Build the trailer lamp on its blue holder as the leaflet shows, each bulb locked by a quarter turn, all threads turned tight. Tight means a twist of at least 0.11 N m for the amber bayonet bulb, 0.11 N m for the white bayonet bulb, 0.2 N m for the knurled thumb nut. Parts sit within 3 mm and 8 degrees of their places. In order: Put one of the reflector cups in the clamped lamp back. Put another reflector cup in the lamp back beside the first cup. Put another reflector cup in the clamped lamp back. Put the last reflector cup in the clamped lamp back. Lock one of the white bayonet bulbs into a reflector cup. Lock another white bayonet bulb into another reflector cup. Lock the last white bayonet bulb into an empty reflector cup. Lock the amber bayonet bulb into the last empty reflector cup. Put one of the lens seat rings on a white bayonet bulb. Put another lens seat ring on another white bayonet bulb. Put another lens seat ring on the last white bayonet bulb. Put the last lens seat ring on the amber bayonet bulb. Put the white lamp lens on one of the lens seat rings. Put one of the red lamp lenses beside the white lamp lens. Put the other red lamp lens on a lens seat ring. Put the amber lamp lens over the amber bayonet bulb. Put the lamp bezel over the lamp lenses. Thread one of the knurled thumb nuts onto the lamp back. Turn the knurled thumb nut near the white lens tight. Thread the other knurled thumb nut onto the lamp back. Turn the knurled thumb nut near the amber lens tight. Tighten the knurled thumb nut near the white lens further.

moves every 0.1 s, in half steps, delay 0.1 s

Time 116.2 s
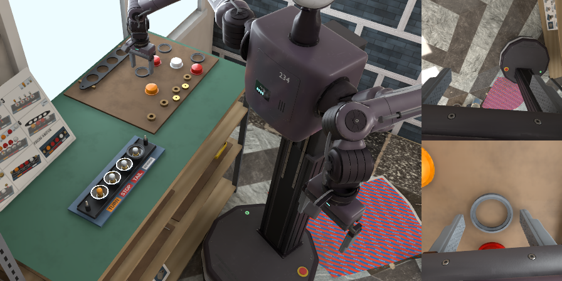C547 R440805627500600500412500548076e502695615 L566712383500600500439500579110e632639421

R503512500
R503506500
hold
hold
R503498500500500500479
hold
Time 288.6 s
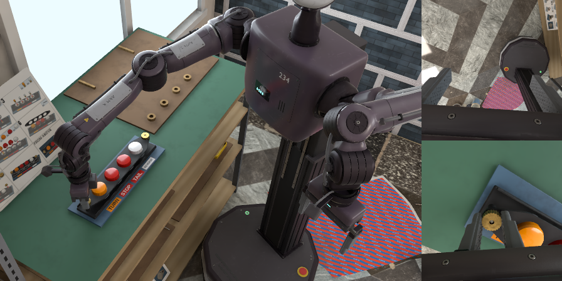C547 R415797454500600500489500599025e464707506 L566712383500600500439500579110e633639421

hold
hold
hold
R507498507500520500500
R507498507500534500500
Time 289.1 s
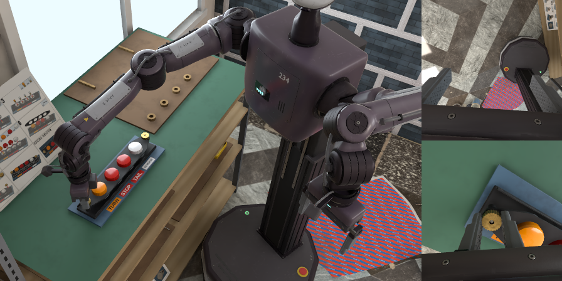C547 R415797454500600500490500600026e463707507 L566712383500600500439500579110e633639421

R505498507500524500500
R503498508500510500500
hold
hold
R503498508500502500510
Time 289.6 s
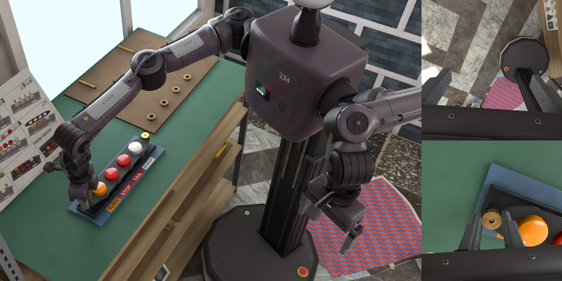C547 R416797454500600500505500600026e463707507 L566712383500600500439500579110e633639421

R503498508500502500507
hold
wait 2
R504498504
R503496503
R504486504
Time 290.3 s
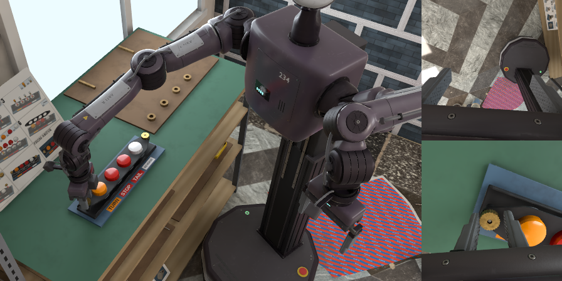C547 R415797455500600500506500600033e463707507 L566712383500600500439500579110e633639421

R505472507
R513456522
R520448537500492500500e466466574
R525462550499456501500e465450576
R533486559500418500503e476446572
